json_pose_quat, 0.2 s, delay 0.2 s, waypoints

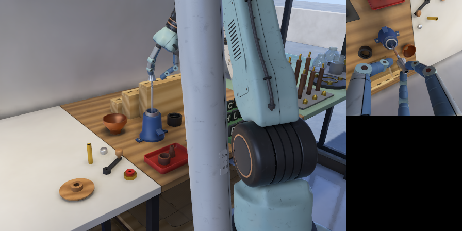R 513 -134 247, 30 31 -90, 63 64 43, 26, tips 0 -36 147, 13 4 147, -13 5 148. Base. Camera -306 468 552, 69 -59 -42, -64 -77 3
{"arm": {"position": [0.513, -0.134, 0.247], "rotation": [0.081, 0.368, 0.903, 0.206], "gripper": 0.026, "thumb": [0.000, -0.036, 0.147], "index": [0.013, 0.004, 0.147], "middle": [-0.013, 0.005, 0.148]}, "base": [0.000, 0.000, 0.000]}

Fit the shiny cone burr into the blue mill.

{"arm": {"position": [0.513, -0.134, 0.242], "gripper": 0.011, "index": [0.002, 0.001, 0.143], "middle": [-0.002, 0.003, 0.143]}}
